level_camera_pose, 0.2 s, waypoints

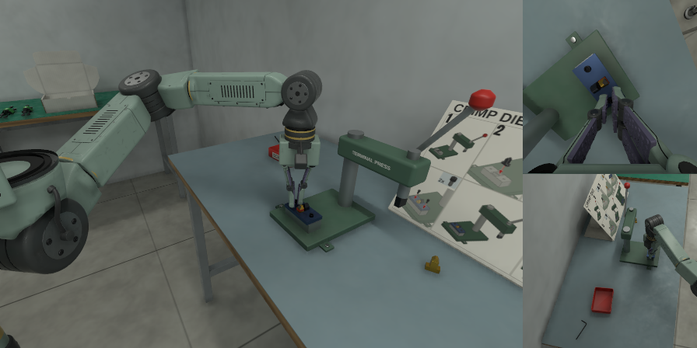R 79 348 543, 0 100 0, -100 0 7, 6. Base. Camera 416, 0 47 88, 100 1 0
R520587386500600500400500507006 B500500500

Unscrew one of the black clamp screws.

R520587386500600500402500518014 B499500500
